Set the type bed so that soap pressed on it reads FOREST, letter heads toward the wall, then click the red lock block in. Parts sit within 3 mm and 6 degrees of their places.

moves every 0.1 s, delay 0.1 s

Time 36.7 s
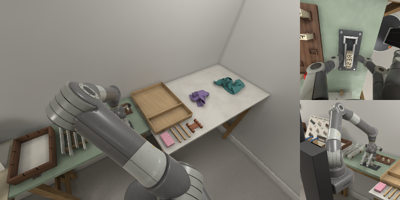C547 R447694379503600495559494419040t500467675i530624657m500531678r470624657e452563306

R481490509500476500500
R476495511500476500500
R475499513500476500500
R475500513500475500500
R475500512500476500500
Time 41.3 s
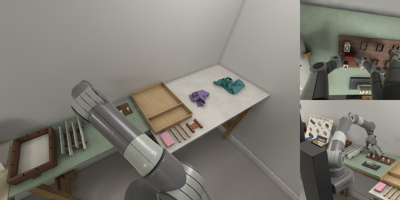C547 R406701401505600503586494551025t500474675i530612667m500521677r470612667e449586325

R500492500500511500500i500492505r500492505
R500490500500517500500i500492505r500492505
R500489500500522500500i500492505r500492505
R500488500500524500500r500493504
R501488501500525500500
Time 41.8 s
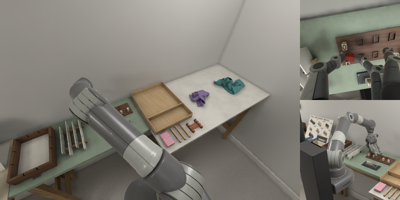C547 R406695401506600501598494519025t500474675i530600674m500521677r470601674e448585323

R501488501500525500500
R501489501500524500500
R503491502500524499500r500498501
R506494505500524499500
R508498506500524500500
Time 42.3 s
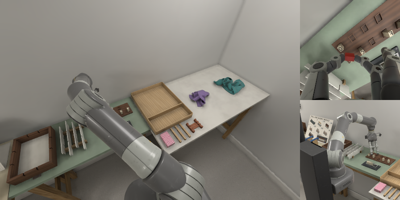C547 R407690402506600498596494471025t500474675i530599675m500521677r470598676e447586322

R508502506500524500500
R506507504500524500500
R503511502500524500500
R501512501500524500500
R500511500500524500500
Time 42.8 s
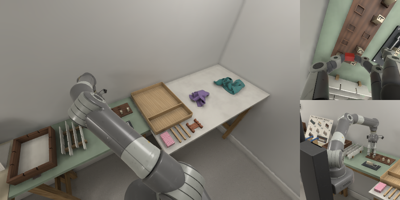C547 R410694404504600496572494431025t500474675i530599675m500521677r470597676e446590323

R501511500500524500500
R500509500500523500500
R500507500500514500500
R500505500
R501504500
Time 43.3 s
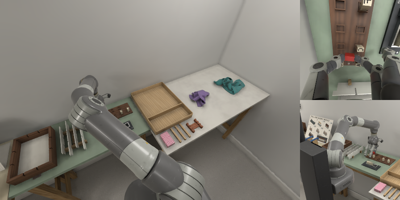C547 R410699404503600494547494412025t500474675i530599675m500521677r470597676e444594323

hold
R500501500
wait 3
R500501500
R500503500
R501505500
